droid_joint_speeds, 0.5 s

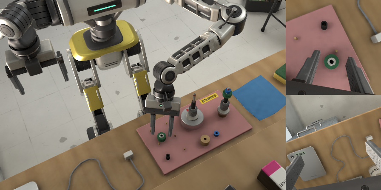R joints 129 55 -96 106 -61 108 -126, 368 -247 338, 0 0 -100, 0 100 0, 110. L joints 84 34 -100 110 -124 61 55, 474 51 62, 42 -24 -88, -50 -87 0, 47. Torso joints 380. Base. Camera 992 -152 970, -59 17 -79, 35 94 -6

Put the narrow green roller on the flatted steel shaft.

[0.00, 0.00, 0.00, 0.00, 0.00, 0.00, 0.00, 0.00, -0.11, -0.02, -0.04, -0.07, -0.12, -0.07, 0.02, 0.64, 0.000, 0.000, 0.000, 0.000]
